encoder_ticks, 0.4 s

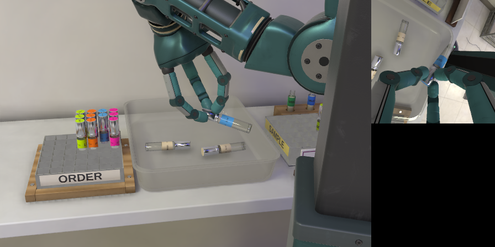R joints -79 9 105 -40 -109 -147, 213 257 132, 0 -44 -90, -93 -33 17, 14, tips 0 -17 152, 10 6 150, -15 9 152. Torso joints 812. Base. Camera -459 135 427, 88 21 -43, 24 -97 1
1153,2154,3240,1593,804,370,14,0,-17,152,10,6,150,-15,9,152,812,0,0,2048

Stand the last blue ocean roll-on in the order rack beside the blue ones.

1117,2201,3291,1529,782,505,0,0,-9,149,7,4,148,-7,3,148,812,0,0,2048
